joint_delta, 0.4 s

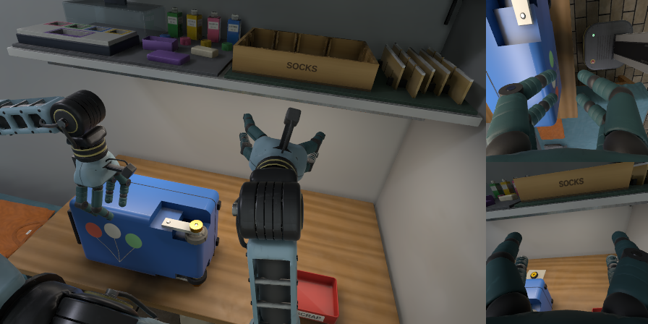R joints 22 43 46 140 -118 89 -73, 425 -397 512, 99 5 -11, 4 -99 -11, 112, tips 19 -66 131, 19 66 131, -19 66 131, -19 -66 131. L joints 98 10 -77 99 -80 99 -95, 370 -54 301, 1 -7 -100, -99 10 -2, 26, tips 19 21 131, 19 -21 131, -19 -21 131, -19 21 131. Torso joints 693. Base. Camera -57 -417 774, 82 14 -56, 22 -97 8

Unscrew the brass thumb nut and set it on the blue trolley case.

R500500500500501500500500 L497478462488493500504501t500500500i500500500m500500500r500500500
